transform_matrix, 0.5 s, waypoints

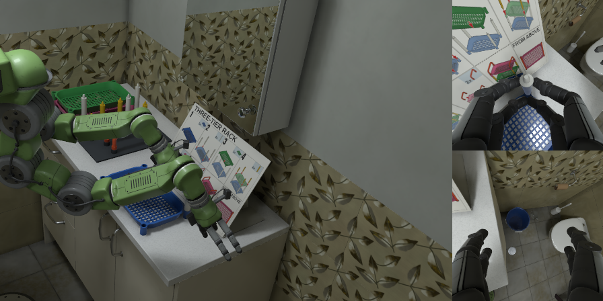R 390 -640 142, 28 -41 -87, -40 -87 28, 126, tips 18 -74 147, 18 74 147, -18 74 147, -18 -74 147. L 510 -390 151, 38 -48 -79, -81 -59 -3, 15, tips 19 14 145, 18 -17 146, -18 -6 146, -18 6 146. Base. Camera -521 -1215 1142, 70 47 -54, 62 -77 14
right matrix: 0.872 -0.399 0.285 0.390 -0.264 -0.872 -0.413 -0.640 0.413 0.285 -0.865 0.142; gripper: 0.126; thumb: 0.018 -0.074 0.147; index: 0.018 0.074 0.147; middle: -0.018 0.074 0.147; ring: -0.018 -0.074 0.147
left matrix: 0.455 -0.806 0.379 0.510 -0.651 -0.592 -0.476 -0.390 0.608 -0.029 -0.794 0.151; gripper: 0.015; thumb: 0.019 0.014 0.145; index: 0.018 -0.017 0.146; middle: -0.018 -0.006 0.146; ring: -0.018 0.006 0.146
base: 0.000 0.000 0.000

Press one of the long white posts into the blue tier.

right matrix: 0.871 -0.399 0.285 0.390 -0.264 -0.871 -0.413 -0.640 0.413 0.285 -0.865 0.142
left matrix: 0.461 -0.806 0.370 0.510 -0.655 -0.591 -0.471 -0.389 0.598 -0.026 -0.801 0.149; gripper: 0.032; thumb: 0.018 0.024 0.145; index: 0.018 -0.026 0.146; middle: -0.018 -0.020 0.145; ring: -0.018 0.020 0.146
